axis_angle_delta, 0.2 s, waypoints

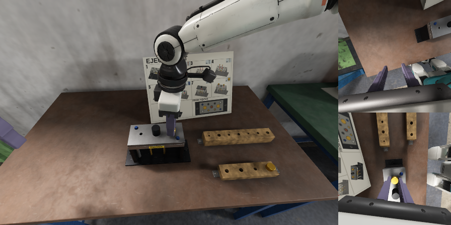R 432 -9 153, 0 0 -100, -99 15 0, 25. L 318 356 259, 0 0 -100, -10 -100 0, 50. Base. Camera 151 0 507, 71 0 -71, 0 -100 0

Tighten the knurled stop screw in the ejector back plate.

right position: 0.1 -0.1 0.1; rotation: -0.58 -0.04 0.81 0.4; gripper: 3.2
left position: -0.1 0.0 -0.1; rotation: 0.15 0.84 0.53 0.1
base: 0.0 0.0 0.0
